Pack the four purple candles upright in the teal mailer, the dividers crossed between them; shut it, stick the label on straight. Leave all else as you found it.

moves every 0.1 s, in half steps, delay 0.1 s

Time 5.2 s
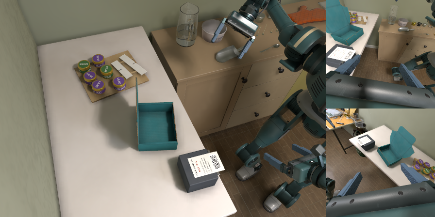C554 R563669444452564440412463531110e624668534 L601694352462553576592513537110e681712303

hold
R500494500 L500494500
R500480500e500482500 L500480500e500482500
R500466500e502464500 L500466500e500466500
R500462500e502456500 L500462500e502458500
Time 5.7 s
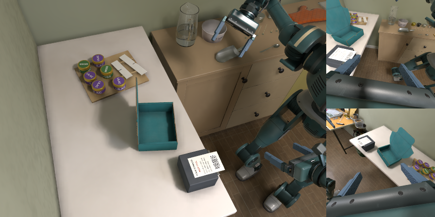C554 R563665444452564440412463531110e624664534 L601690352462553576592513537110e681708303

R500468500e502466500 L500470500e502466500
R500482500e502480500 L500484500e502482500
hold
hold
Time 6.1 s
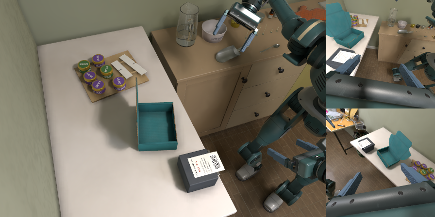C554 R563661444452564440412463531110e624660534 L601686352462553576592513537110e681703303

hold
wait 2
R502498494498498500500
R505496482494492500500
R510492471488486499500
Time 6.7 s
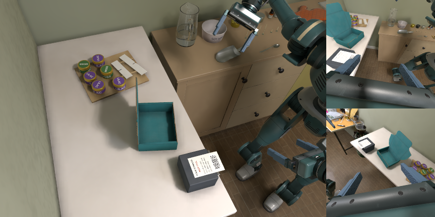C554 R563660443453563439412463530110e623660534 L601686352462553576592513537110e681703303

R517486459482482499500e494502500
R522480448476476500500e490502497
R527472440472472500500e482502495
R530462434466472499500e478504494
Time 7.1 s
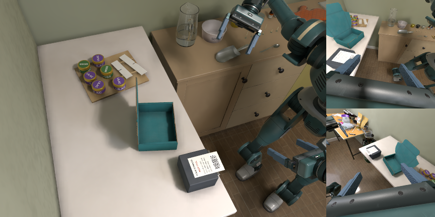C554 R567657433463553424408467522110e621661533 L602686352462553576592513537110e681703303

R532450434458472499500e480504494
R529438438452474498500e477506492
R521428446446480498500e477508492
R510422453442486495500e477506492
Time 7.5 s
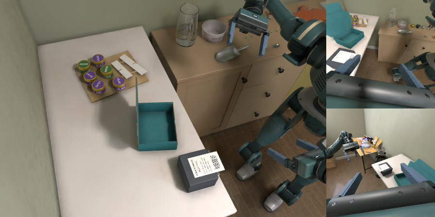C554 R573646420480527406404474513110e616662532 L602686352462553576592513537110e681703303

R495420463441494491500e471506488 L500500500
R474422474443502487500e465510487
R453430486445512481500e467504485
R432450496452524476500
